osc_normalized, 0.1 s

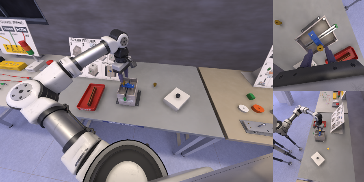R 709 -43 178, 1 0 -100, -73 68 -1, 40. Base. Camera 246 -17 583, 64 -14 -75, -22 -98 0

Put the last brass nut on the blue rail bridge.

[0.012, -0.126, -0.005, 0.000, 0.002, 0.221, 0.27, 0.000, 0.000, 0.000]
